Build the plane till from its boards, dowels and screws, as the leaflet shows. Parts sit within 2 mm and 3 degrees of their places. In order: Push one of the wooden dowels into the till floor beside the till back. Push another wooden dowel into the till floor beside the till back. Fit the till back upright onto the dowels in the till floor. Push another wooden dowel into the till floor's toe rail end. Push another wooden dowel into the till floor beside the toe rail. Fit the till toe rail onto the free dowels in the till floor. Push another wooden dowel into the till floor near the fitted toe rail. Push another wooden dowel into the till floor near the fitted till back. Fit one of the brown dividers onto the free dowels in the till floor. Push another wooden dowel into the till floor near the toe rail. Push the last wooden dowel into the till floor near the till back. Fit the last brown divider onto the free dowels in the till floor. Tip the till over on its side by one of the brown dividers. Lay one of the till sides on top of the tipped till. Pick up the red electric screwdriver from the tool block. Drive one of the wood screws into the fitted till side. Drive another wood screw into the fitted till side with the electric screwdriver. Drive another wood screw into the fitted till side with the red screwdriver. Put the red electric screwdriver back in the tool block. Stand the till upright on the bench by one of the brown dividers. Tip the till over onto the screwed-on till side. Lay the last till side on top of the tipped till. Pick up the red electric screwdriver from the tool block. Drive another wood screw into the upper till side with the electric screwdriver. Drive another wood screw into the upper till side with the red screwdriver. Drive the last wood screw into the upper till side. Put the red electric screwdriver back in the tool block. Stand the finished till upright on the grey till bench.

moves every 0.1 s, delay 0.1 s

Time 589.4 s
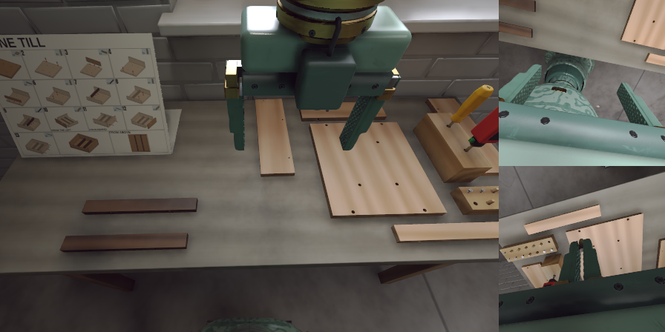C555 R599568293499600500400499499006e640531235 L514550294500600499600500500110e441493295 E500555

B516495502
B520493502
B522492503
B524492503
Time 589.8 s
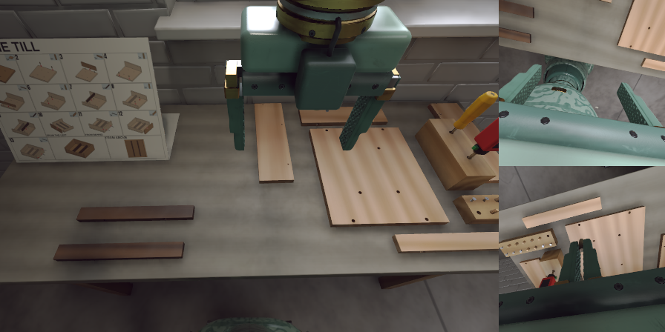C555 R599568293499600500400499499006e640531235 L514550294500600499600500500110e441493295 E500555

B526491503
B528491503
B527491504
B527491504
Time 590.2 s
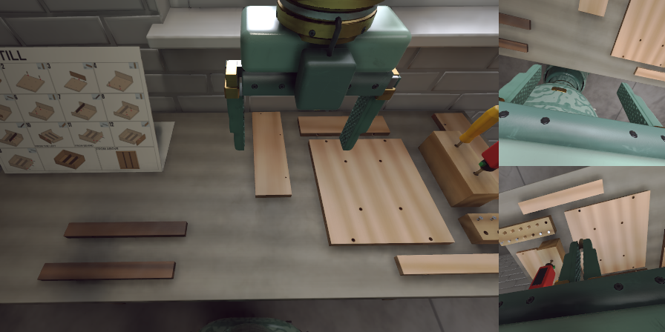C555 R599568293499600500400499499006e640531235 L514550294500600499600500500110e441493295 E500555

B525491503
B523492503
B519493503
B515495502
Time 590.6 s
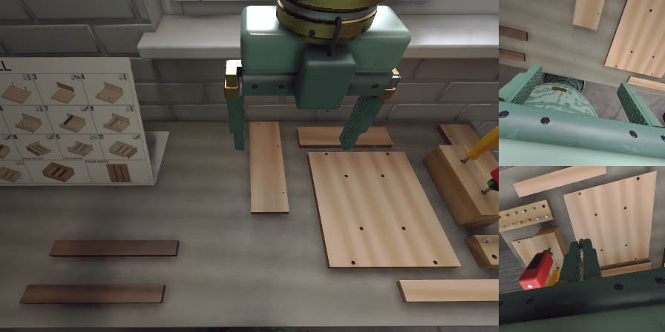C555 R599568293499600500400499499006e640531235 L514550294500600499600500500110e441493295 E500555

B511496501
B507498501
hold
hold
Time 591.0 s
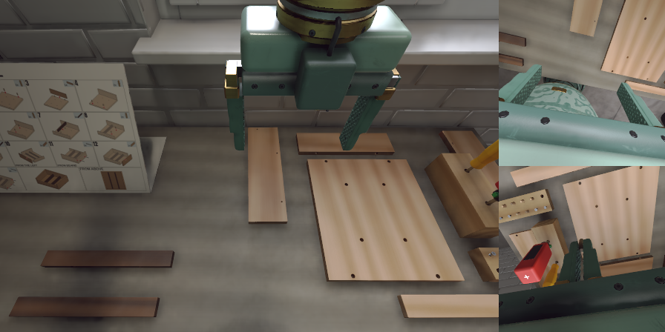C555 R599568293499600500400499499006e640531235 L514550294500600499600500500110e441493295 E500555

hold
hold
hold
hold
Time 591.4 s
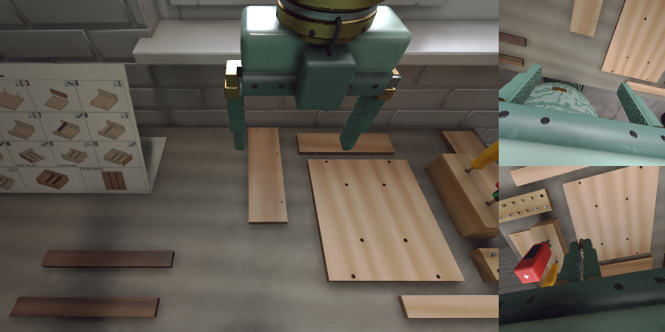C555 R599568293499600500400499499006e640531235 L514550294500600499600500500110e441493295 E500555

hold
R494505506
R487512514
R478522525e493539543
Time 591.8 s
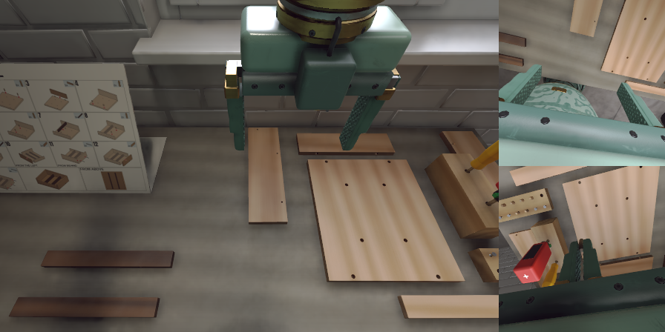C555 R598569294499600500400499500006e640533237 L514550294500600499600500500110e441493296 E500555

R471528534e487537550
R465531538e482530552
R464533539e478529548
R464533540
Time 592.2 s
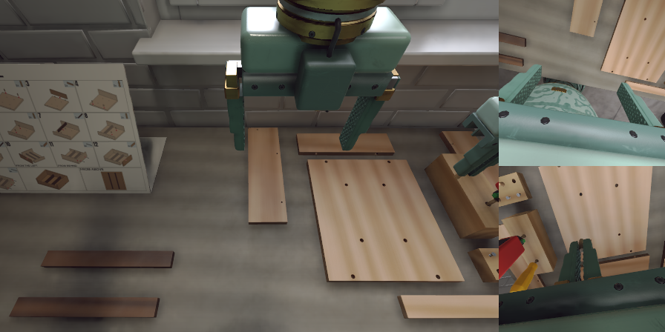C555 R586580306499600499400499499006e635548257 L514550294500600499600500500110e441493295 E500555

R464533541
R465533540
R465533539
R465533538
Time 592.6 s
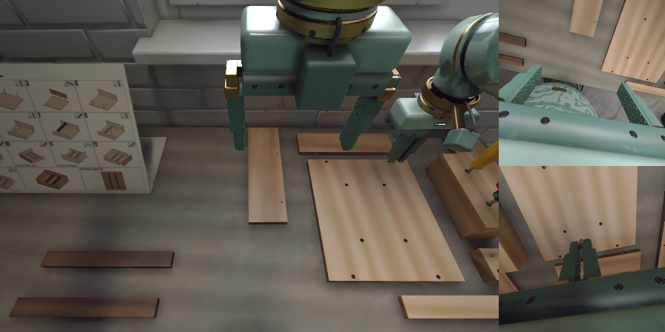C555 R571594323499600499400499499006e622560275 L514550294500600499600500500110e441493295 E500555

R467532537e456532524
R470532533
R475531528
R484524518
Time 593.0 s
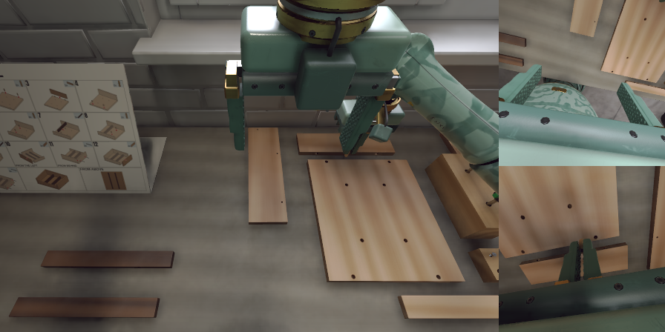C555 R557608338499600499400499499006e604572286 L514550294500600499600500500110e441493295 E500555

R492518509
R498509503
hold
hold
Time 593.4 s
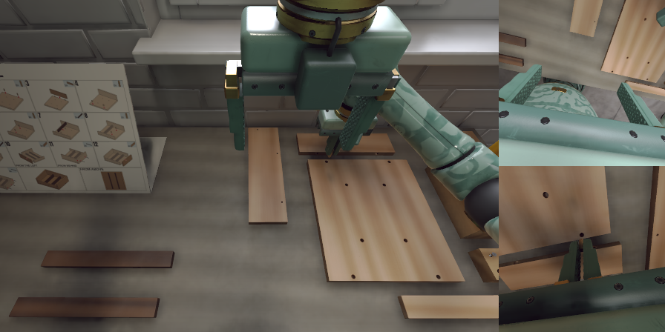C555 R552616343499600499400499499006e596578287 L514550294500600499600500500110e441493295 E500555

R501503500
R500506500
R500509500
R500511500
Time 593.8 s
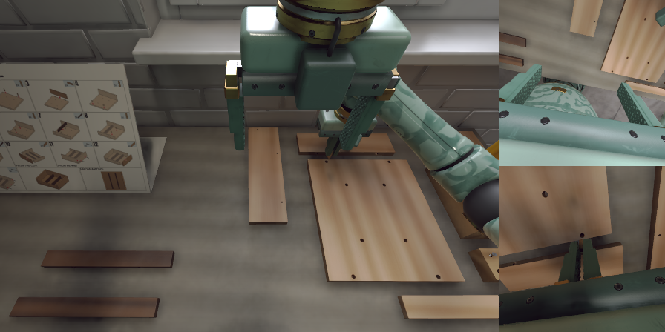C555 R552617343499600500400499499006e596579287 L514550294500600499600500500110e441493295 E500555

R500512500
R500511500
R500509499e495508496
R499509499
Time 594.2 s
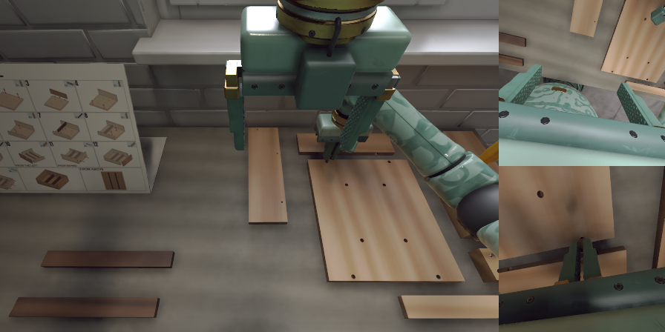C555 R553622344499600500400499499006e594581285 L514550294500600499600500500110e441493295 E500555

R500511500
R500513500
R500513500
R500513500
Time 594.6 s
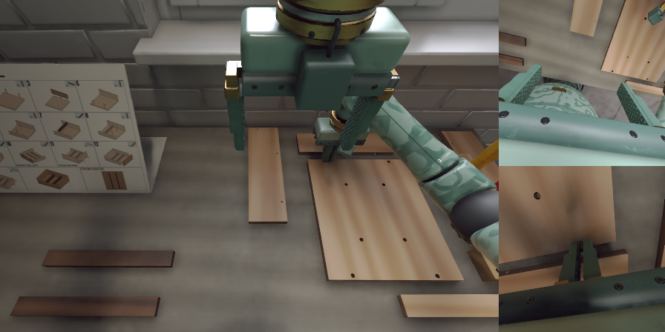C554 R552624344499600500400499499006e593584285 L514550294500600500600500500110e441493296 E500555

hold
hold
hold
R500505499
R500502499500501500514
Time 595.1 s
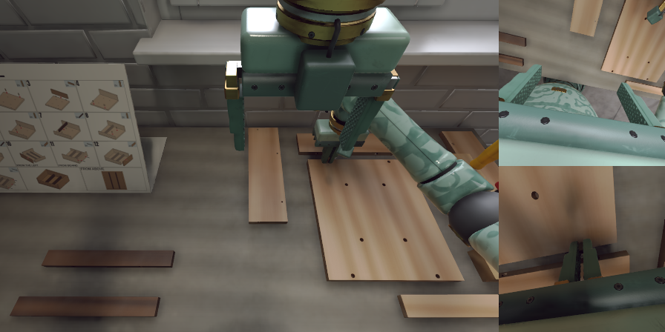C555 R553626344499600500400499499006e593584285 L514550294500600499600500500110e441493296 E500555

R500498499
R500491499
R500478499500501500500
R501468499500503500500
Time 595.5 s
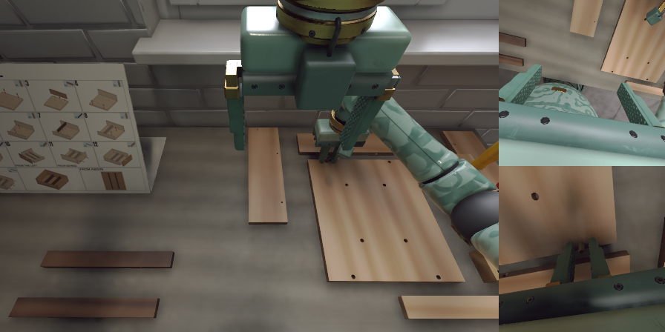C555 R552624343499600500400499500020e593583284 L514550294500600499600500500110e441493295 E500555

R504458497500507500500
R508449493500512500500
R515446486500517500500e530460505
R523450479499520500500e535459496
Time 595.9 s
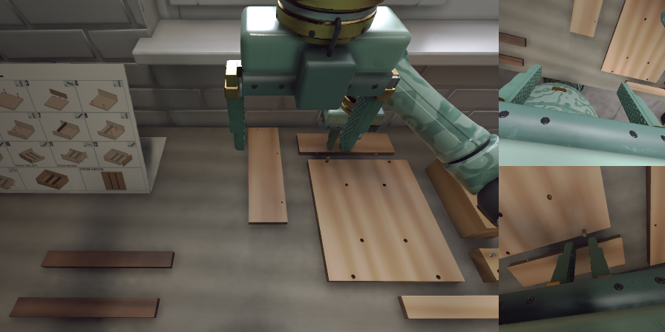C555 R554608342500600501401500510020e600572288 L514550294500600499600500500110e441493295 E500555

R532459471499522500500e541462484
R539468465499523500500e544467472
R545479459499523500500e545474460
R548487457499522500500e543478451
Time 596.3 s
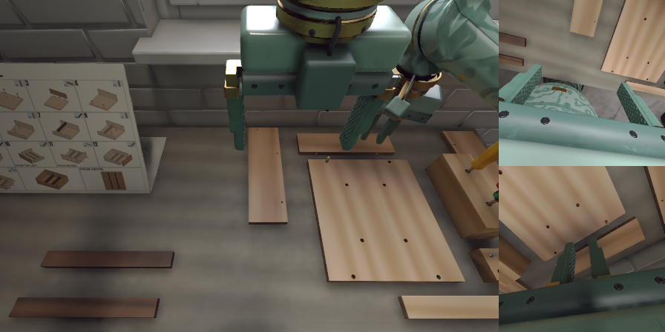C555 R567590331500600501408499540020e617557282 L514550294500600499600500500110e441493295 E500555

R549492455499521501500e540479443
R550494454499521501500e535477437
R550495454499520500500
R551495454499520499500
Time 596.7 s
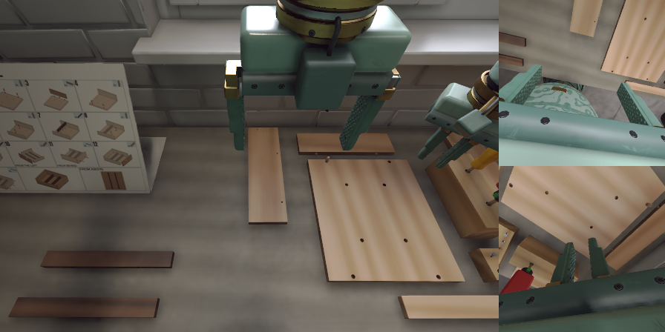C555 R587586313499600501425498566020e634547259 L514550294500600499600500500110e441493295 E500555

R551497454499520500500
R550499455499521500500
R549503456500522500500
R547509458500523500500e487465443
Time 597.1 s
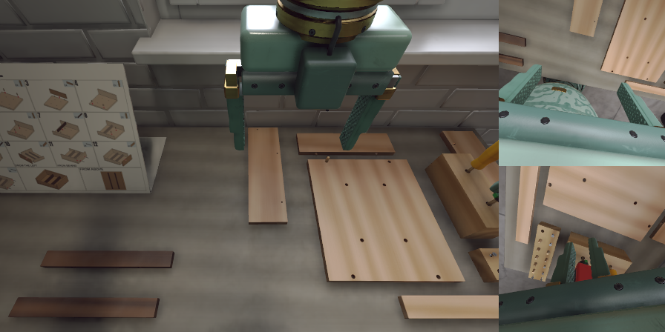C555 R612585292500600501451499587020e638522221 L514550294500600499600500500110e441493295 E500555

R542522462500524500500e487480458
R535535468499524500500e491491474
R526545477499521499500e497500490
R517548485500517499500e502506501
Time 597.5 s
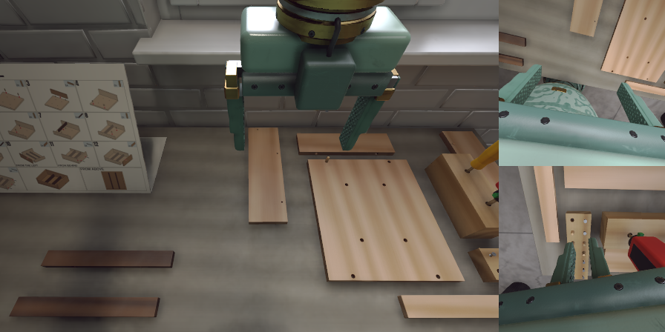C555 R627594279499600501480499598020e635517209 L514550294500600499600500500110e441493296 E500555

R508541492500512499500e504508507
R503528496500508500500
R501514499500504500500
hold
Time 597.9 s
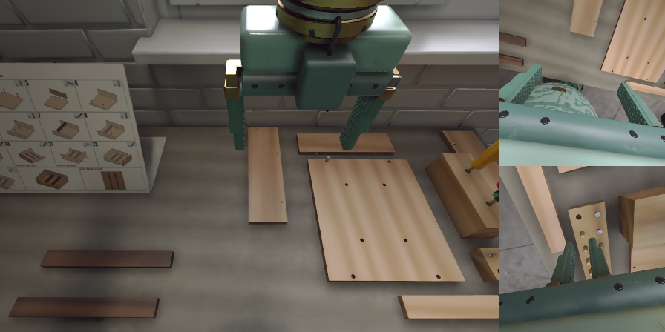C555 R632611274500600500499500600020e636520211 L514550294500600499600500500110e441493295 E500555

hold
hold
R500504500
R500509500
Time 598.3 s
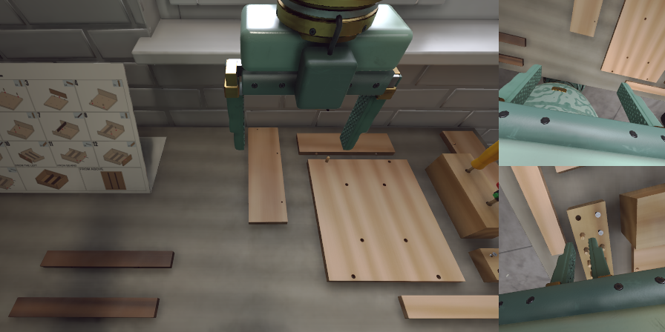C555 R632612274500600500500500600020e636520211 L514550294500600499600500500110e441492295 E500555

R500514500
R500517500
R500516500
R500513500
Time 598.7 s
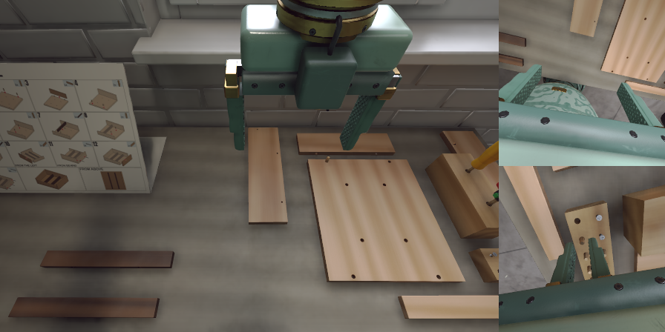C555 R632618275500600500500500600020e637522214 L514550294500600499600500500110e441492295 E500555

R500509500
R500505500500500499500
hold
hold
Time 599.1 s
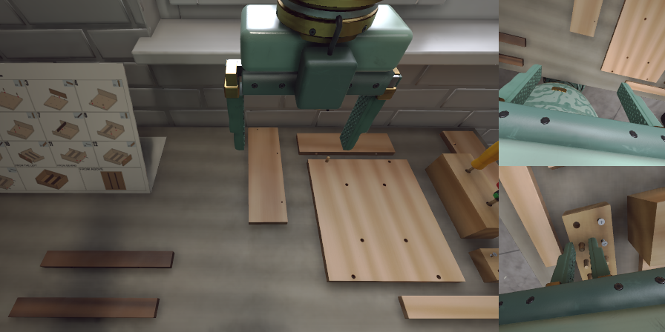C555 R632622275500600500500500600020e638523216 L514550294500600499600500500110e441492295 E500555

hold
R500500499500500500480
hold
hold
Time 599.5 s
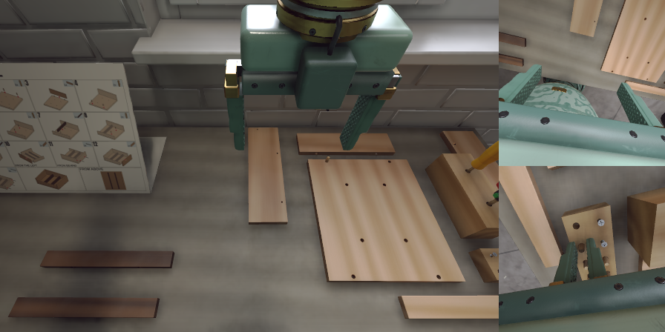C555 R632622275501600500500500600007e638524216 L514550294500600499600500500110e441492295 E500555

R500499500
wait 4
R500496500
R500492499
R499484499
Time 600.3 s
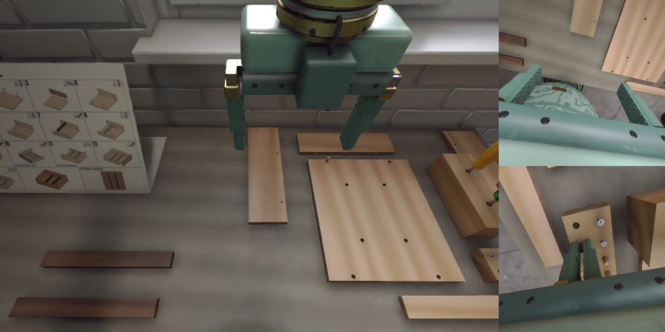C555 R632621275501600500500500600006e637523215 L514550294500600499600500500110e441492295 E500555

R499477499501500501500
R497469500e495491485
R495461501e494490484
R490453502e493488487
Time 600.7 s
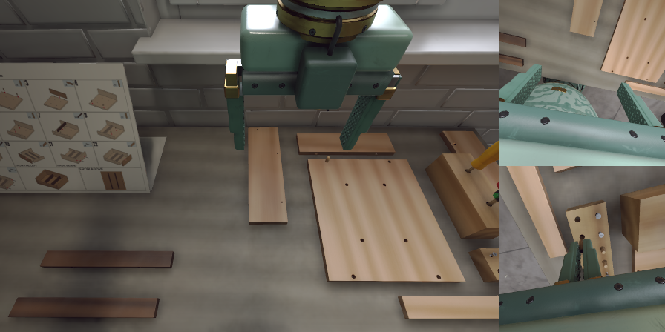C555 R632613275500600501500499600006e636520211 L514550294500600499600500500110e441493295 E500555

R486447504e492485489
R482442507e493485493
R479439509e495485499
R477439512499499500500e498486507
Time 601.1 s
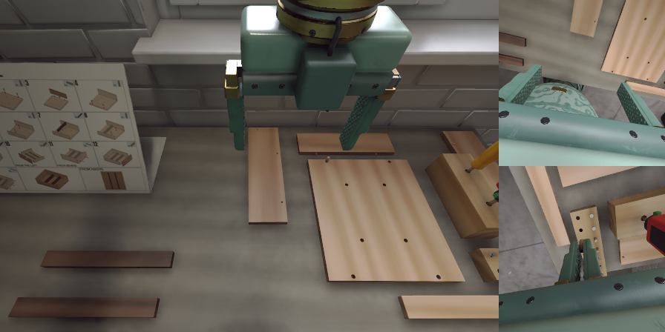C555 R627591277500600502500498600006e633514206 L514550294500600499600500500110e441493295 E500555

R476442517e500486516
R473448526500498501500e503488529
R471456534500497501500e507494541
R473474537500495501500e510503548
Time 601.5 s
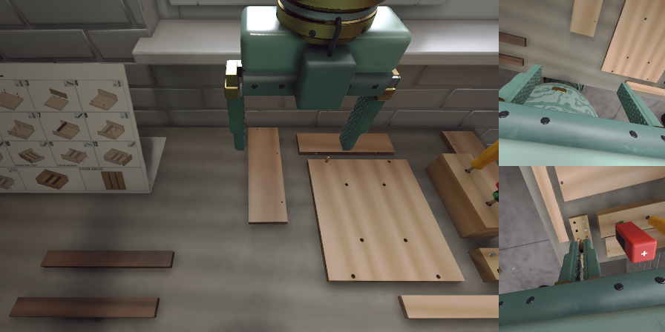C555 R617566284500600501499499600006e633508212 L514550294500600499600500500110e441493295 E500555

R477491538500495501500
R480503539500495501500e500495546
R481517543501494501500e490480545
R481529547501494500500e486481549
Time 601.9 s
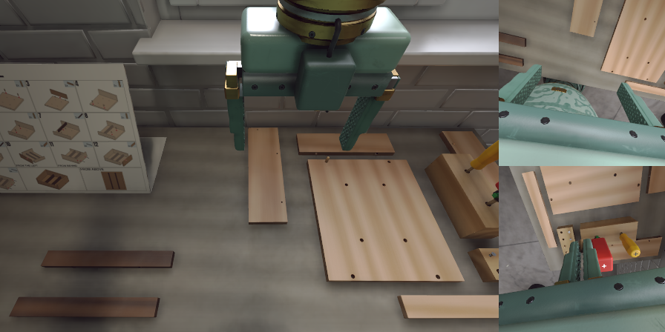C555 R607560299499600500492500600006e634507232 L514550294500600499600500500110e441493295 E500555

R484539547502494500500e487494552
R488547547502494501500e488504552
R491551544502495501500e487511551
R492554541502496501500
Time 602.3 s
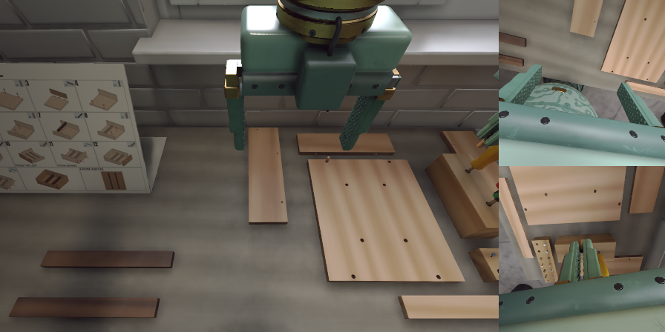C555 R600575318500600500483500599006e628501254 L514550294500600499600500500110e441493295 E500555

R493556540502496501500
R494556538501496500500
R496555533501497500500
R497550527502498500500
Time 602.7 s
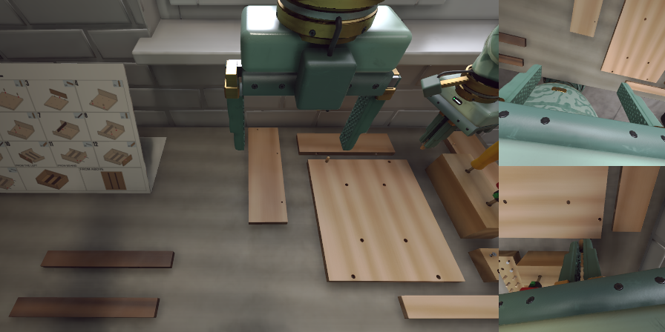C555 R597597335500600500477500597006e620509275 L514550294500600499600500500110e441493295 E500555

R499538518
R500525509
R500512503
R500504500
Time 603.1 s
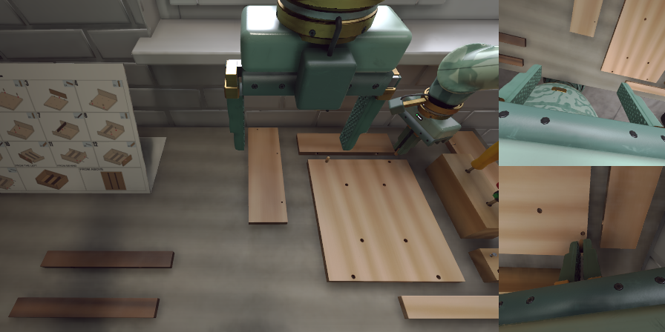C555 R597614343500600501476499597006e614518286 L514550294500600499600500500110e441493295 E500555

hold
hold
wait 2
R501500499
hold
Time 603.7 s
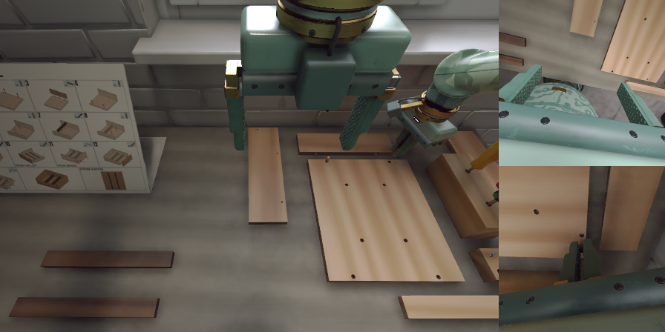C555 R597615343500600501476499597006e614519286 L514550294500600499600500500110e441493295 E500555

hold
hold
R500502500
R500505500500499500500
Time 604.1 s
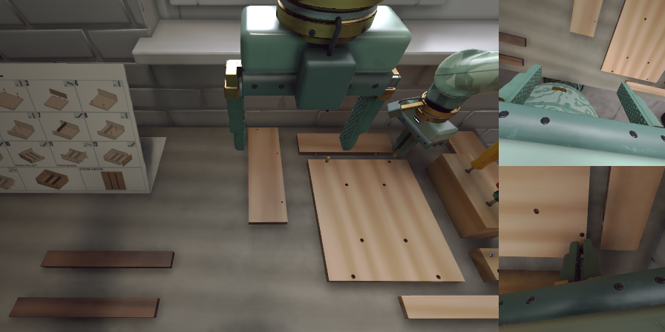C555 R597615343500600501476499597006e614519286 L514550294500600499600500500110e441493295 E500555

R500508500
R501510500
R501510500
R500510500
